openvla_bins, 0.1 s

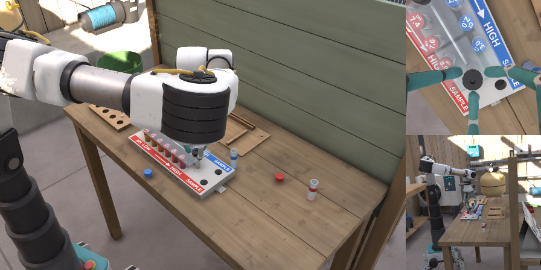R -17 48 1077, 4 77 64, 96 15 -24, 36, tips 0 -24 200, 21 12 199, -21 12 200. Base. Camera 814, -4 -77 -64

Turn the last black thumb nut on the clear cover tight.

128 128 128 127 93 99 52 128 128 128 128 128 128 128 128 128 128 128 128
